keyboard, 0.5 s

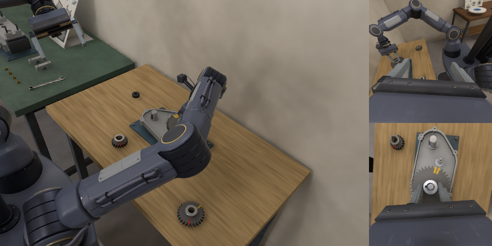R 41 685 755, -32 92 21, 56 0 83, 38. L -332 443 780, 50 47 -72, -86 18 -48, 110. Base. Camera 814, 4 68 74, 100 -6 0

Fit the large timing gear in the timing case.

R> d2 f22 s3 q1 l1 x38
